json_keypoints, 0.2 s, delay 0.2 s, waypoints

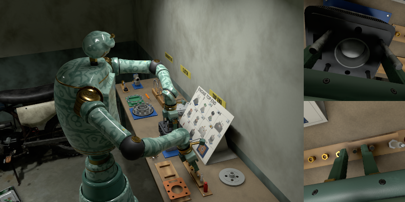R 536 -247 59, 36 10 -93, 28 -96 0, 26. L 439 7 135, 1 1 -100, 27 -96 0, 106. Base. Camera 380 -1330 976, -3 89 -45, 100 0 -6
{"right": {"points": [493.7, -258.5, 170.7, 530.0, -224.4, 59.1, 542.8, -269.0, 59.3]}, "left": {"points": [437.5, 6.4, 255.1, 455.5, -53.6, 134.9, 421.7, 67.8, 135.3]}, "base": [0.0, 0.0, 0.000]}

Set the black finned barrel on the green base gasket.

{"right": {"points": [493.2, -258.6, 171.1, 529.6, -224.5, 59.5, 542.4, -269.0, 59.7]}, "left": {"points": [437.0, 4.5, 256.1, 455.2, -55.8, 135.1, 420.5, 69.5, 137.2]}, "base": [-0.1, 0.0, 0.000]}
